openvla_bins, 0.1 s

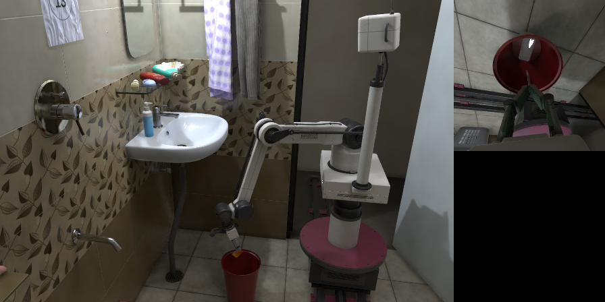R 58 509 1951, 30 84 46, -28 -38 88, 1. Base. Camera 1567, -1 -92 -40

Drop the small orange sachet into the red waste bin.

128 128 128 128 128 128 0 128 128 128
